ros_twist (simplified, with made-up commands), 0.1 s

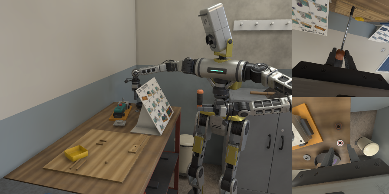R 62 -692 64, -1 0 -100, -85 -52 1, 42. L 409 46 215, 50 -87 0, 87 50 0, 26. Base. Camera 1433 539 584, -74 -61 -27, -63 77 -1

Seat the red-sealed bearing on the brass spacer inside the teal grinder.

right_twist: {linear: {x: -0.001, y: 0.002, z: -0.095}, angular: {x: 0.00, y: 0.00, z: 0.00}}
right_gripper: {position: 0.044}
left_twist: {linear: {x: 0.000, y: 0.000, z: 0.000}, angular: {x: 0.00, y: 0.00, z: 0.00}}
left_gripper: {position: 0.000}
cmd_vel: {linear: {x: 0.000, y: 0.000}, angular: {z: 0.00}}
